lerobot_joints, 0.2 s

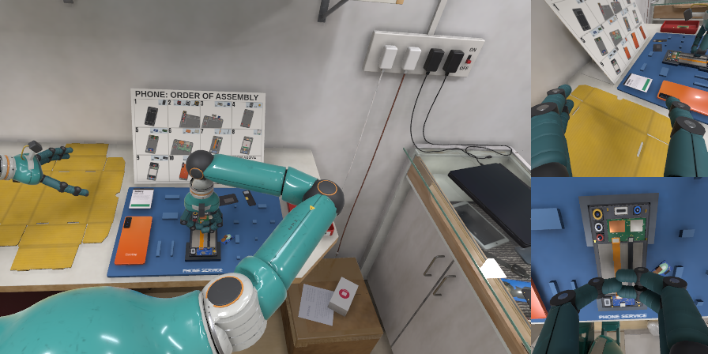R joints 100 75 -66 119 96 -90 162, 442 -205 42, 0 -1 -100, -7 -100 1, 0, tips 0 -6 128, 12 4 130, -12 4 130. L joints 91 84 -60 110 -65 32 -125, 580 127 155, 43 -75 -50, -90 -40 -18, 126, tips 0 75 145, 12 -74 147, -12 -74 147. Torso joints 402. Base. Camera -247 -166 849, 73 -21 -65, -19 -98 11
{"right_j1.pos": 100.3, "right_j2.pos": 74.7, "right_j3.pos": -66.4, "right_j4.pos": 119.3, "right_j5.pos": 95.9, "right_j6.pos": -90.3, "right_j7.pos": 162.3, "right_grip.pos": 0, "right_thumb_x.pos": 0.0, "right_thumb_y.pos": -5.7, "right_thumb_z.pos": 128.3, "right_index_x.pos": 11.5, "right_index_y.pos": 3.5, "right_index_z.pos": 129.9, "right_middle_x.pos": -11.5, "right_middle_y.pos": 3.5, "right_middle_z.pos": 129.8, "left_j1.pos": 90.7, "left_j2.pos": 83.8, "left_j3.pos": -59.8, "left_j4.pos": 109.7, "left_j5.pos": -65.3, "left_j6.pos": 32.0, "left_j7.pos": -124.7, "left_grip.pos": 100, "left_thumb_x.pos": 0.0, "left_thumb_y.pos": 75.4, "left_thumb_z.pos": 145.2, "left_index_x.pos": 11.5, "left_index_y.pos": -74.0, "left_index_z.pos": 146.6, "left_middle_x.pos": -11.5, "left_middle_y.pos": -74.0, "left_middle_z.pos": 146.6, "t1.pos": 402.3, "forward.pos": 0.0, "left.pos": 0.0, "turn_left.pos": 0.0}

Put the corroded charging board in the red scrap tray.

{"right_j1.pos": 100.2, "right_j2.pos": 75.7, "right_j3.pos": -65.5, "right_j4.pos": 119.4, "right_j5.pos": 96.5, "right_j6.pos": -90.8, "right_j7.pos": 154.2, "right_grip.pos": 3, "right_thumb_x.pos": 0.0, "right_thumb_y.pos": -13.7, "right_thumb_z.pos": 129.8, "right_index_x.pos": 11.5, "right_index_y.pos": 12.5, "right_index_z.pos": 130.9, "right_middle_x.pos": -11.5, "right_middle_y.pos": 12.5, "right_middle_z.pos": 130.8, "left_j1.pos": 90.7, "left_j2.pos": 83.8, "left_j3.pos": -59.8, "left_j4.pos": 109.7, "left_j5.pos": -65.4, "left_j6.pos": 32.0, "left_j7.pos": -124.7, "left_grip.pos": 100, "left_thumb_x.pos": 0.0, "left_thumb_y.pos": 75.5, "left_thumb_z.pos": 145.4, "left_index_x.pos": 11.5, "left_index_y.pos": -74.0, "left_index_z.pos": 146.6, "left_middle_x.pos": -11.5, "left_middle_y.pos": -74.0, "left_middle_z.pos": 146.6, "t1.pos": 402.3, "forward.pos": -0.2, "left.pos": -0.1, "turn_left.pos": 0.0}
